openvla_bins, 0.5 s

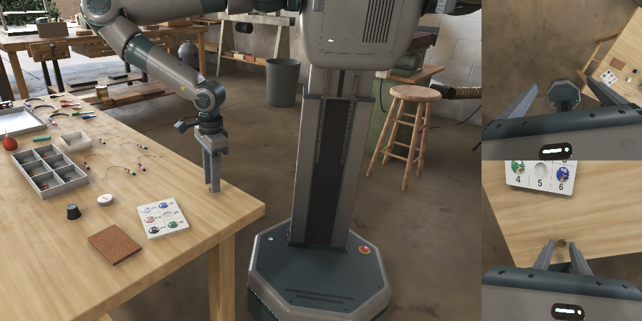R -82 67 954, -1 88 47, -45 -42 79, 40. L 161 -183 378, 0 88 47, -99 -8 14, 128. Camera 528, 1 -88 -47

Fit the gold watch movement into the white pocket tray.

128 134 131 128 128 128 79 128 128 128 128 128 128 255
